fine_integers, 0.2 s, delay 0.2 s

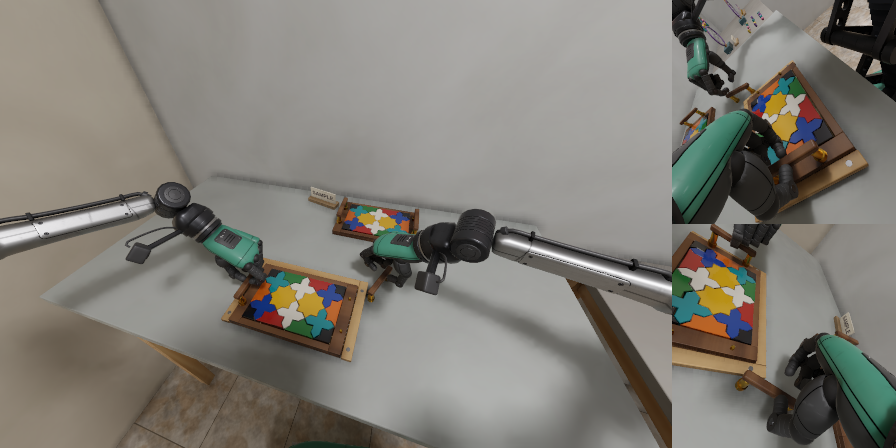R 461 -54 50, 5 7 -100, 55 83 8, 14, tips 17 26 106, 17 67 107, 6 44 74, -10 40 66, -22 39 59. L 420 234 45, 1 -5 -100, 17 98 -5, 2, tips 18 -34 107, 19 -57 108, 7 -45 63, -10 -43 56, -22 -42 51. Base. Head 6 33. Camera 151 9 466, 75 9 -66, 10 -99 -2
46108,-5385,5005,8948,29799,1216,1409,1688,2629,10601,1741,6710,10723,640,4368,7447,-1004,4013,6644,-2167,3886,5932,42035,23435,4545,2675,31183,-778,243,1781,-3368,10651,1880,-5717,10804,661,-4506,6338,-1034,-4290,5630,-2195,-4185,5100,0,0,0,1049,5745

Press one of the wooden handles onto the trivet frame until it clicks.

46115,-5382,4993,8949,29801,1213,1413,1692,2620,10602,1740,6715,10718,639,4372,7478,-1006,4018,6672,-2148,3887,5916,42051,23502,3795,2677,31191,-770,32,2077,-5563,9348,2299,-3615,9408,665,-4427,6303,-1069,-4241,5609,-2154,-4185,5089,0,17,1,1035,5749
